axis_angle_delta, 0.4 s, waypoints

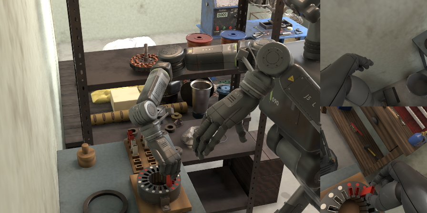R 433 -53 111, 0 -1 -100, -41 91 -1, 5, tips 15 32 124, 16 60 125, 7 45 63, -10 42 56, -22 42 51. L 425 241 431, 0 0 -100, -100 0 0, 96, tips 15 12 123, 21 -106 124, 4 -106 125, -13 -107 122, -28 -104 102. Camera 806 901 964, -29 -81 -50, -94 34 0

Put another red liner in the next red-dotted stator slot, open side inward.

right position: -0.1 -0.1 -2.8; gripper: 0.0; thumb: 0.1 0.6 -0.2; index: 0.1 -0.6 -0.2; middle: 0.0 0.0 0.0; ring: 0.0 0.1 0.0; little: 0.0 0.0 0.0
left position: -0.1 -0.1 0.1; rotation: 0.33 -0.94 -0.09 0.1
